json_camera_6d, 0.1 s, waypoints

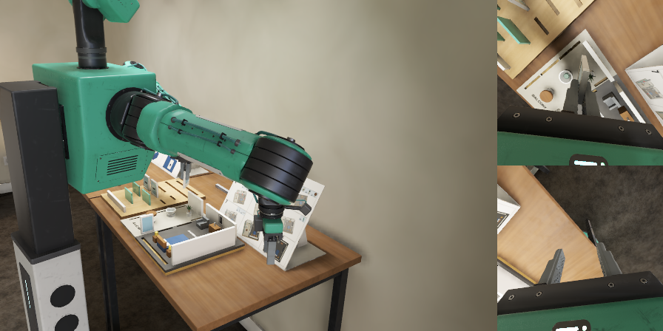R 56 243 1133, -3 94 33, 10 33 -94, 52. L -245 40 1595, -12 89 45, 96 21 -16, 7. Base. Camera 757, 3 -94 -33
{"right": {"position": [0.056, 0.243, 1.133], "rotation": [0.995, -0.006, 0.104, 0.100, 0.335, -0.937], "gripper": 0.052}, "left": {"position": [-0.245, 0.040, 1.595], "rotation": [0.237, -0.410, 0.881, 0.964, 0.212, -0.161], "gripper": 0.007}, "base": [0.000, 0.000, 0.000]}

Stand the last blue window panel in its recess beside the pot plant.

{"right": {"position": [0.056, 0.243, 1.133], "rotation": [0.995, 0.003, 0.098, 0.091, 0.341, -0.936], "gripper": 0.052}, "left": {"position": [-0.223, 0.052, 1.553], "rotation": [0.450, -0.400, 0.798, 0.886, 0.309, -0.345], "gripper": 0.000}, "base": [0.001, 0.000, 0.000]}
